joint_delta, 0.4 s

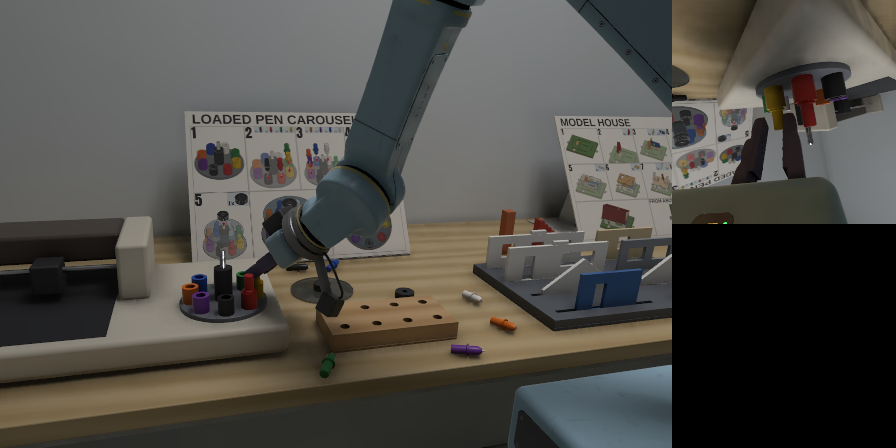R joints -59 40 -11 120 7 -33 18, 436 443 94, 52 54 -66, -72 70 0, 18. Torso joints 512. Camera -221 527 358, 92 -27 -29, -27 -96 4

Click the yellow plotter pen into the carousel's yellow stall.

R490480494509504513492500
